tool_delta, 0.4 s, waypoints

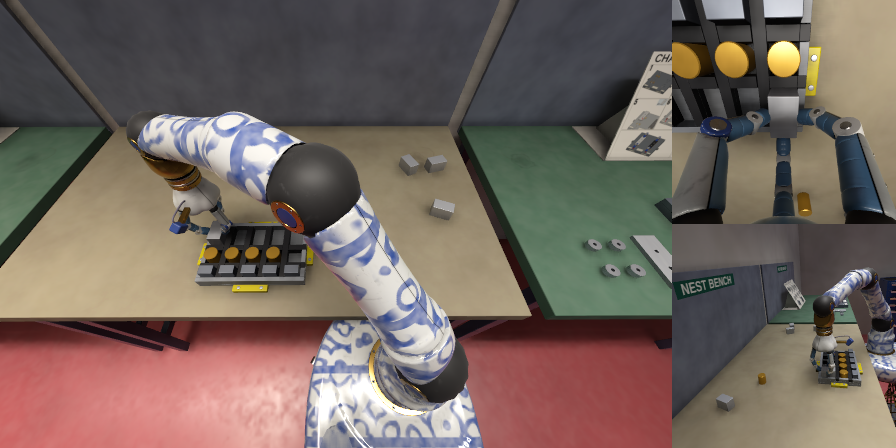R -292 499 344, 1 100 -2, -86 2 50, 31, tips 0 -25 146, 21 12 146, -19 10 146. Base. Head 0 55. Camera 1416, 0 82 57, 100 0 0

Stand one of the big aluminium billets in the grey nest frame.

R500500509500500500486t500503499i497497499m501499500 B500500500 E499500
